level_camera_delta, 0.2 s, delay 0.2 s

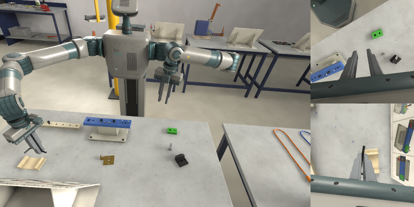R -491 654 488, 6 100 2, -30 3 -95, 6. L 73 501 718, -9 100 -2, 93 7 -37, 28. Base. Camera 724, 4 59 81, 100 -6 0

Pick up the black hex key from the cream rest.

R585447541521589481494 L440479479479585518500 B500500500
